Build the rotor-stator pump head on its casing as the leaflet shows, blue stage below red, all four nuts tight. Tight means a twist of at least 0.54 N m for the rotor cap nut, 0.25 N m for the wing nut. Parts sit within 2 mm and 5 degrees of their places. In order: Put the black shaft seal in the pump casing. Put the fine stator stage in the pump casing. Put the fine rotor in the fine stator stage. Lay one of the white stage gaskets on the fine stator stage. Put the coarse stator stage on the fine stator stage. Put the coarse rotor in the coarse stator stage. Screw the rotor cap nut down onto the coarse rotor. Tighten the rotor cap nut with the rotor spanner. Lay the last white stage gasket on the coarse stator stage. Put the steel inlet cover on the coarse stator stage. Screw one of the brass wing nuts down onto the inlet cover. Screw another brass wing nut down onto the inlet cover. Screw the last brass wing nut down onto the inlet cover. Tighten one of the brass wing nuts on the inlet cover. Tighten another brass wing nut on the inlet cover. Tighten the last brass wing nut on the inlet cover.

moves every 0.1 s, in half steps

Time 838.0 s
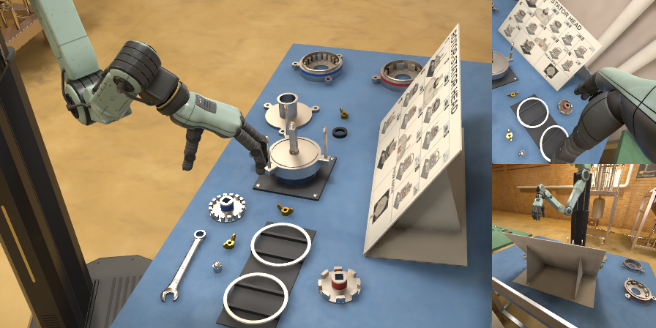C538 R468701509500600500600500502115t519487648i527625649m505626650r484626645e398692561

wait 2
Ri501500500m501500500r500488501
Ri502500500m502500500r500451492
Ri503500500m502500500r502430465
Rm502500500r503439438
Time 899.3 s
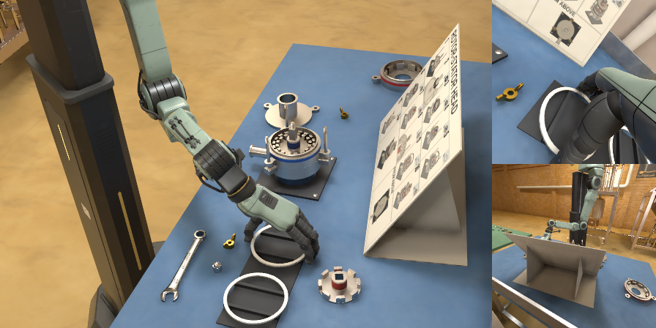C538 R492774524500600500594500467115t519480643i527631646m506630647r484629644e426724607

Rt500506501i500498500
Rt500507502i500496501m500498500r500498501
Rt500504502i500495502r500498501
hold
Rm500497501
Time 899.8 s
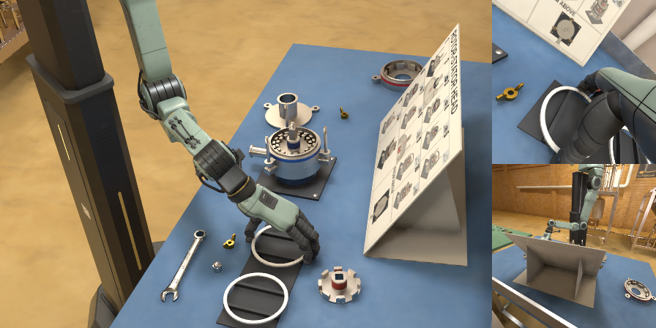C538 R492774524500600500594500467115t520483645i527632645m506631647r484626645e426724607

hold
R500490500
R500474500
R507452504500504500500
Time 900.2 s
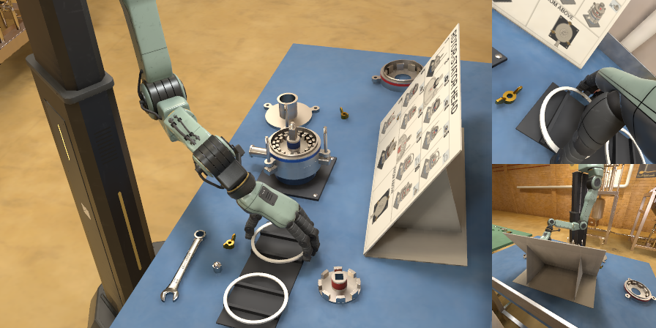C538 R492770524500600500594500467115t520483645i527632645m506631647r484626645e426724607

R517434507500510500500
R530422515500514500500
R544414528500516500500
R550414541500518500500
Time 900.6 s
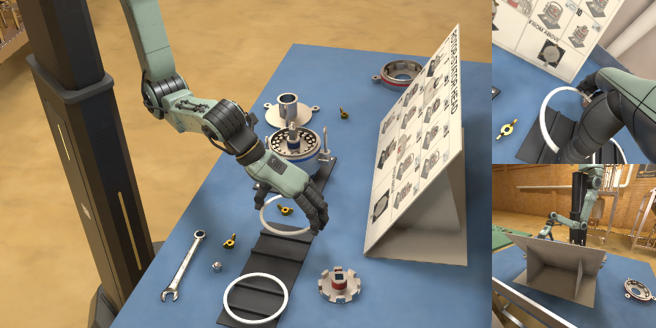C538 R500752529500600499590500456115t520483645i527632645m506631647r484626645e428724607

R550418550502518501500
R545424561503518499500
R538428569501518498500
R531434578500518500500
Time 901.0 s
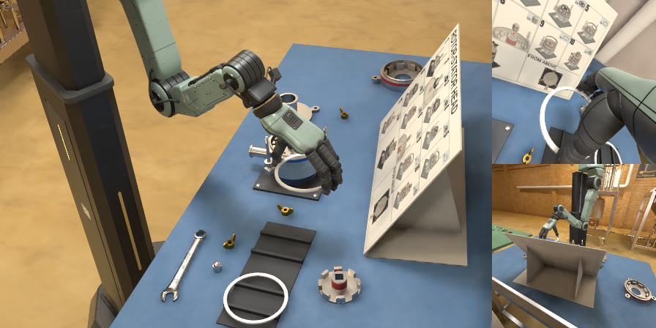C538 R509735543500600499582500443115t520483645i527632645m506631647r484626645e432724610

R523438583502518501500
R512446590502518501500
R504454595502518501500t499502500
R494466601502518501500
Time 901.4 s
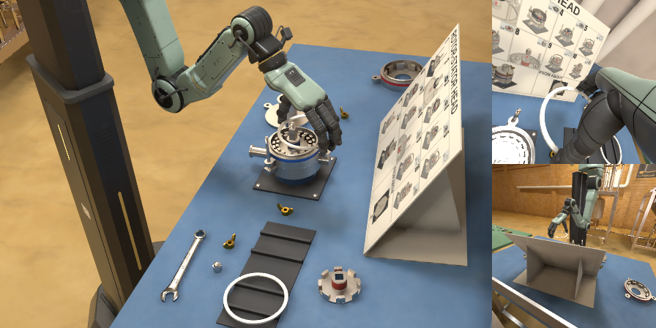C538 R511724563500600499573499431115t520483645i527631645m506630647r484626645e433724615

R486478603502516501500
R477498602502516501500
R471520597502518501500
R474554573502516501500
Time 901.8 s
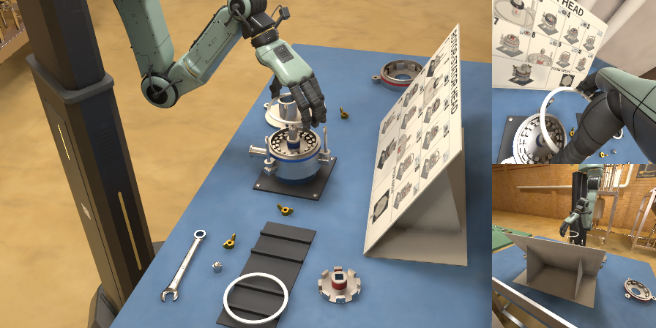C538 R506725585501600499562499422115t519482644i527631646m506630647r484626645e425726625

R482584543502512501500
R492592518503506502500
R497582505
R499562502
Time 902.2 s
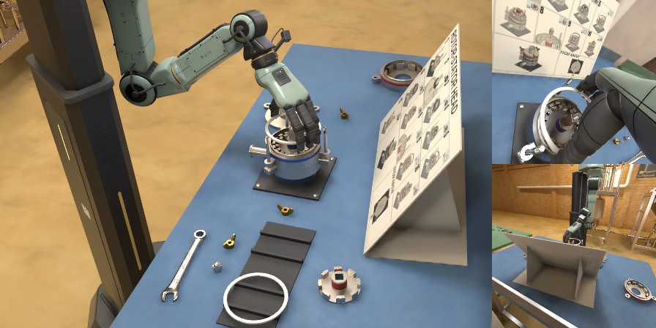C538 R504743589499600500559500419115t519482644i527631646m506630647r484626645e411726629

R498542499500500500500
R498524499
hold
hold
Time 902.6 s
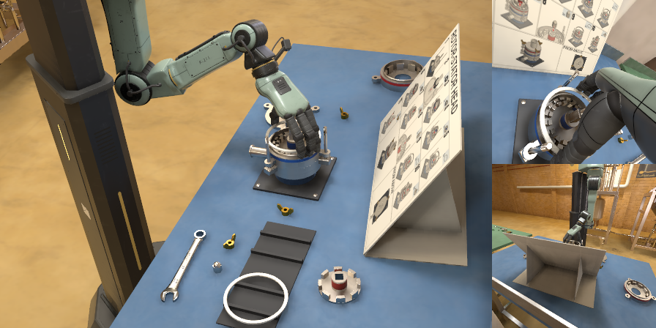C538 R504748589500600500559500419115t519482644i527631646m506630647r484626645e407726630

R500506500501500498500
R500512500504500498500
R500514500
R500514500
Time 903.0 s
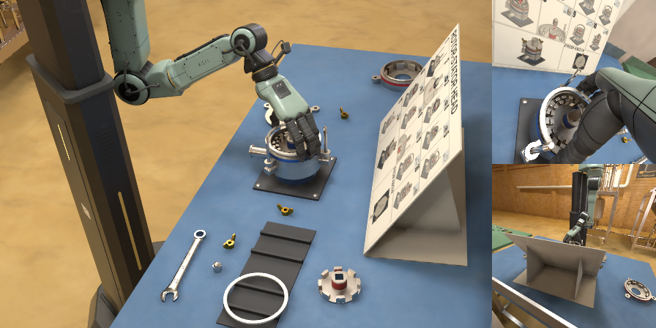C538 R504750589501600502559501419115t519482644i527631646m506630647r484626645e406726630

R500516500
R500514500
R500508500
hold
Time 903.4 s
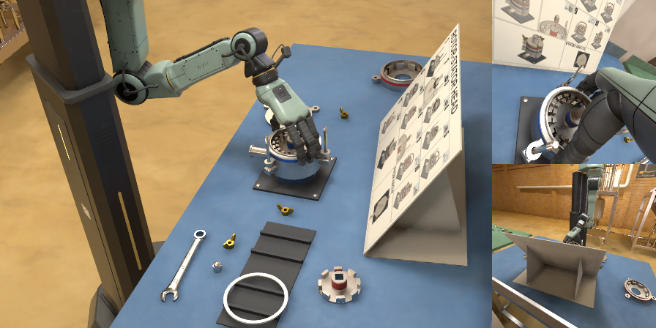C538 R504753589501600502559501419115t519482644i527631646m506630647r484626645e405726631

hold
Rt500501500i499498501m500499500
Rt500499500i500499500m500499500
Ri500501500m500501500r500501500
Rt500499499i500501499m500501499
Ri500501499m500502499r500502499
Rt500499499i500501499r500502499
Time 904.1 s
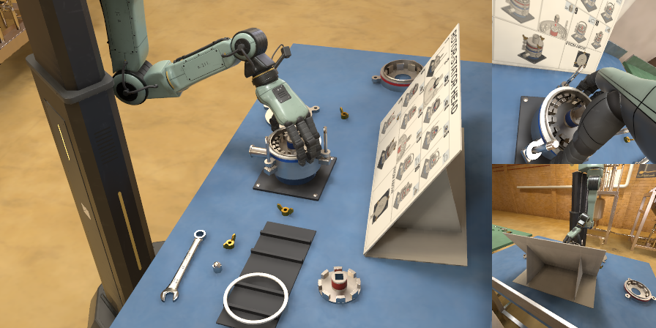C538 R504753589501600502559501419115t519481643i527633645m506632646r484627645e405726631

Rt499495497i500505496m500505496r500506497
Rt497495497i500505497m500506496r500509495
Rt498496498r500509494
Rt501498499m500503499r500507495
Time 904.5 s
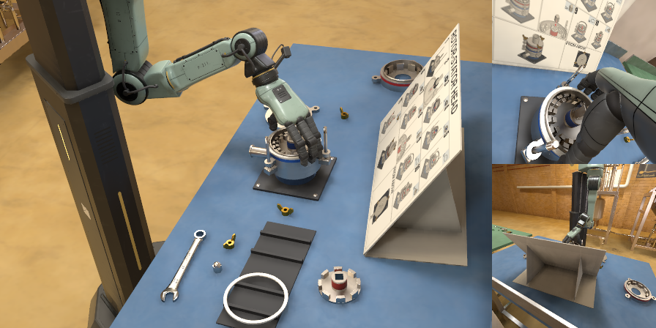C538 R504753589501600502559501419115t517475640i527638641m506638642r484637639e405726631

R502486501
R502460501
R500432500t501499500
R500410500
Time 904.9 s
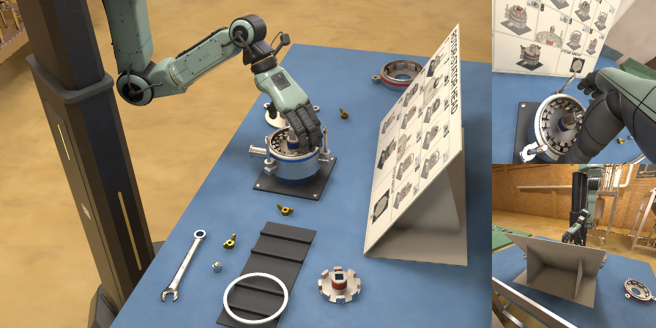C538 R504742589501600502559501419115t519474640i527638641m506638642r484639637e409726630

R506402506499494502500
R517404519499484502500
R534420536501474503500
R553444556502468501500
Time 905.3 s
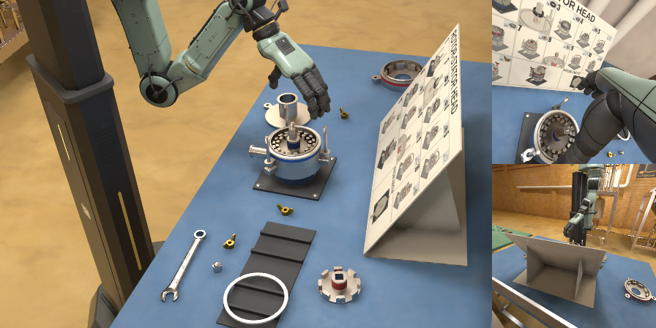C538 R510722595501600501570500428115t520474640i527638641m506638642r484640637e424726626

R564466572500468500500
R569484580500468500500
R571496581502466501500
R570504578502466501500
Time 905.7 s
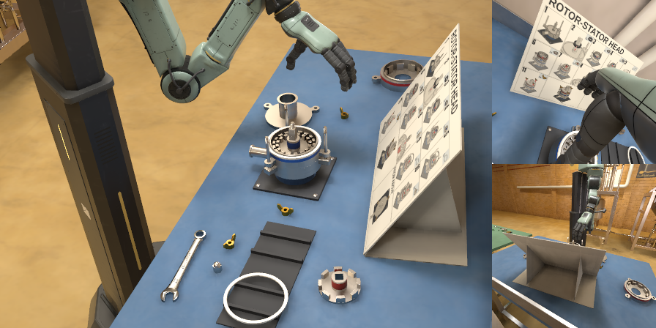C538 R525719612499600500585501448115t520474640i527638641m506638642r484640637e437725626

R570510578500468500500
R570514578501468498500
R572516579501468498500
R570520578501468498500
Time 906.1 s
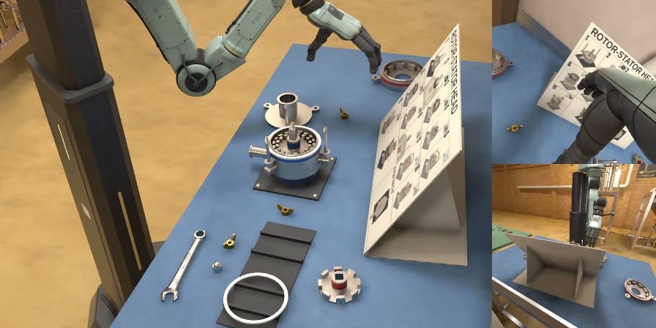C538 R540723630499600500595501470115t520474640i527638641m506638642r484640637e446722629

R569524580504466498500
R570526578504466498500
R569528575501468498500
R567530576501468498500
